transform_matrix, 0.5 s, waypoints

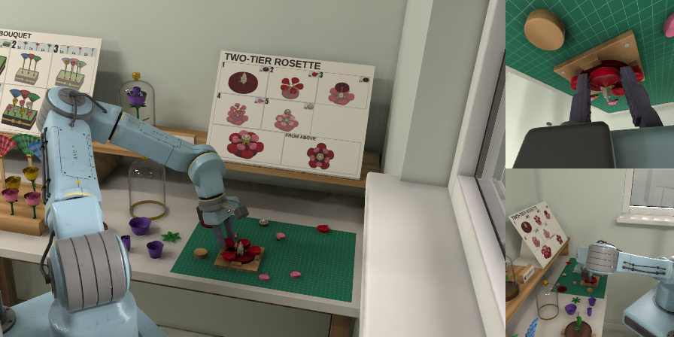R 469 156 43, 9 -28 -96, 95 32 -1, 32. Camera -261 -729 775, 61 67 -42, 75 -66 5
matrix: -0.312 0.946 0.087 0.469 0.903 0.324 -0.283 0.156 -0.296 -0.010 -0.955 0.043; gripper: 0.032

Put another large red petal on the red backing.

matrix: -0.312 0.946 0.087 0.469 0.903 0.324 -0.283 0.156 -0.296 -0.010 -0.955 0.032; gripper: 0.023
